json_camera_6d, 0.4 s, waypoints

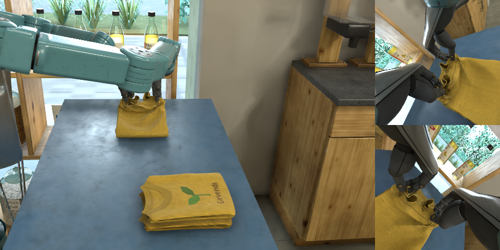R -104 -95 1337, -4 90 44, -20 -44 88, 0, tips 18 42 123, 21 57 126, 5 55 126. L -209 -92 1320, -6 90 43, -49 35 -80, 0, tips 18 -44 123, 22 -58 126, 4 -49 122. Base. Camera 1417, 5 -89 -45
{"right": {"position": [-0.104, -0.095, 1.337], "rotation": [-0.979, 0.052, -0.195, -0.198, -0.439, 0.876], "gripper": 0.000, "thumb": [0.018, 0.042, 0.123], "index": [0.021, 0.057, 0.126], "middle": [0.005, 0.055, 0.126]}, "left": {"position": [-0.209, -0.092, 1.320], "rotation": [0.869, 0.261, -0.421, -0.492, 0.349, -0.798], "gripper": 0.000, "thumb": [0.018, -0.044, 0.123], "index": [0.022, -0.058, 0.126], "middle": [0.004, -0.049, 0.122]}, "base": [0.000, 0.000, 0.000]}

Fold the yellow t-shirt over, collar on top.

{"right": {"position": [-0.107, -0.095, 1.364], "rotation": [-0.984, 0.055, -0.170, -0.177, -0.438, 0.881], "gripper": 0.000, "thumb": [0.020, 0.073, 0.106], "index": [0.020, 0.031, 0.114], "middle": [0.005, 0.042, 0.119]}, "left": {"position": [-0.213, -0.092, 1.347], "rotation": [0.875, 0.255, -0.411, -0.478, 0.327, -0.815], "gripper": 0.000, "thumb": [0.020, -0.074, 0.107], "index": [0.019, -0.032, 0.114], "middle": [0.005, -0.045, 0.120]}, "base": [0.000, 0.000, 0.000]}
